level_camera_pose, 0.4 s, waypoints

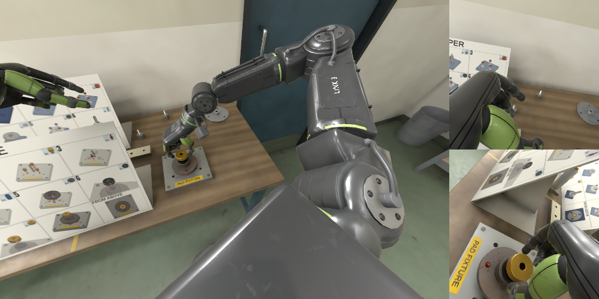R -151 418 319, 1 100 -1, -98 1 -20, 30, tips 15 15 124, 15 78 126, 7 43 74, -10 41 65, -22 39 60. L -325 185 304, 57 68 46, 63 0 -78, 40, tips 15 -9 124, 15 -85 125, 6 -43 74, -10 -40 66, -22 -39 59. Base. Head -39 51. Camera 1420, 0 78 63, 100 0 0
R462605330501600499402501480030t500500500i500500500m500500500r500500500l500500500 L419546326557568546563500422040t500500500i500500500m500500500r500500500l500500500 B500500500 E500500

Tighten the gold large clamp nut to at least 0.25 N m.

R462605330501600500431500428031l501500499 Lt500499500m500499499l501500499 E501500
